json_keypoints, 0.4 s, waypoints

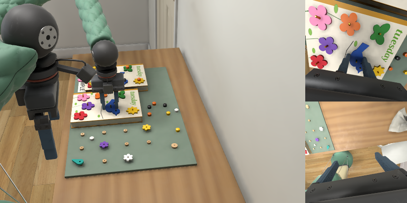R 494 -474 342, 0 0 -100, 0 -100 0, 110. L 624 26 48, 0 0 -100, 100 -6 0, 35. Camera 595 -1037 775, 14 82 -56, 98 -18 -1
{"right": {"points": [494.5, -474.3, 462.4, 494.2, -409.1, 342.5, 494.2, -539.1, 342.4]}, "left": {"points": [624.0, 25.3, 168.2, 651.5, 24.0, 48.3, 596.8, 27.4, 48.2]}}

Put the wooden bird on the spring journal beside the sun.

{"right": {"points": [494.5, -474.4, 462.4, 494.2, -409.1, 342.5, 494.3, -539.1, 342.3]}, "left": {"points": [624.4, 25.2, 168.6, 659.4, 23.5, 48.6, 589.7, 27.7, 48.6]}}
